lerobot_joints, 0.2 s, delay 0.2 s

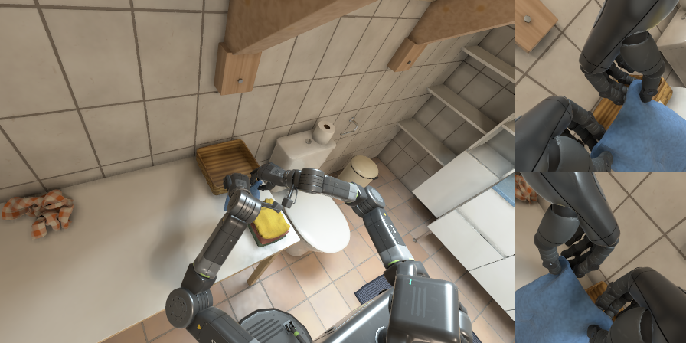R joints 89 24 -64 98 52 -76 38, 574 -6 261, 25 6 -97, 84 48 24, 7, tips 16 39 123, 21 61 125, 4 60 125, -13 56 122, -28 58 109. L joints 72 23 -37 102 44 -90 20, 573 80 261, 24 -5 -97, -85 47 -24, 5, tips 16 -40 122, 21 -60 125, 4 -60 124, -13 -56 122, -27 -58 110. Torso joints 248. Base. Camera 198 408 994, 45 -46 -76, -48 -85 23
{"right_j1.pos": 89.3, "right_j2.pos": 23.8, "right_j3.pos": -64.3, "right_j4.pos": 97.8, "right_j5.pos": 52.2, "right_j6.pos": -76.4, "right_j7.pos": 38.4, "right_grip.pos": 7, "right_thumb_x.pos": 15.7, "right_thumb_y.pos": 38.7, "right_thumb_z.pos": 122.6, "right_index_x.pos": 20.7, "right_index_y.pos": 61.3, "right_index_z.pos": 125.0, "right_middle_x.pos": 3.8, "right_middle_y.pos": 60.3, "right_middle_z.pos": 124.7, "right_ring_x.pos": -12.6, "right_ring_y.pos": 56.2, "right_ring_z.pos": 122.0, "right_little_x.pos": -28.0, "right_little_y.pos": 57.7, "right_little_z.pos": 108.7, "left_j1.pos": 71.5, "left_j2.pos": 22.6, "left_j3.pos": -37.3, "left_j4.pos": 102.3, "left_j5.pos": 44.3, "left_j6.pos": -90.0, "left_j7.pos": 20.2, "left_grip.pos": 5, "left_thumb_x.pos": 16.0, "left_thumb_y.pos": -40.1, "left_thumb_z.pos": 121.8, "left_index_x.pos": 21.2, "left_index_y.pos": -59.6, "left_index_z.pos": 124.9, "left_middle_x.pos": 4.1, "left_middle_y.pos": -59.8, "left_middle_z.pos": 124.4, "left_ring_x.pos": -12.6, "left_ring_y.pos": -55.7, "left_ring_z.pos": 122.0, "left_little_x.pos": -27.5, "left_little_y.pos": -58.0, "left_little_z.pos": 109.5, "t1.pos": 247.9, "forward.pos": 0.0, "left.pos": 0.0, "turn_left.pos": 0.0}

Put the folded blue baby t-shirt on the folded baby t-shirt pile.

{"right_j1.pos": 87.8, "right_j2.pos": 30.3, "right_j3.pos": -63.8, "right_j4.pos": 98.6, "right_j5.pos": 51.9, "right_j6.pos": -71.0, "right_j7.pos": 33.7, "right_grip.pos": 0, "right_thumb_x.pos": 15.8, "right_thumb_y.pos": 45.1, "right_thumb_z.pos": 120.5, "right_index_x.pos": 20.5, "right_index_y.pos": 54.8, "right_index_z.pos": 122.9, "right_middle_x.pos": 4.0, "right_middle_y.pos": 58.4, "right_middle_z.pos": 123.8, "right_ring_x.pos": -12.6, "right_ring_y.pos": 56.2, "right_ring_z.pos": 121.8, "right_little_x.pos": -27.9, "right_little_y.pos": 58.2, "right_little_z.pos": 108.7, "left_j1.pos": 72.6, "left_j2.pos": 17.1, "left_j3.pos": -41.2, "left_j4.pos": 97.8, "left_j5.pos": 37.7, "left_j6.pos": -85.4, "left_j7.pos": 21.1, "left_grip.pos": 0, "left_thumb_x.pos": 15.7, "left_thumb_y.pos": -45.0, "left_thumb_z.pos": 120.1, "left_index_x.pos": 20.7, "left_index_y.pos": -53.8, "left_index_z.pos": 123.0, "left_middle_x.pos": 4.2, "left_middle_y.pos": -58.4, "left_middle_z.pos": 124.0, "left_ring_x.pos": -12.6, "left_ring_y.pos": -56.3, "left_ring_z.pos": 122.0, "left_little_x.pos": -27.4, "left_little_y.pos": -58.0, "left_little_z.pos": 109.5, "t1.pos": 249.1, "forward.pos": 0.1, "left.pos": 0.1, "turn_left.pos": 0.0}
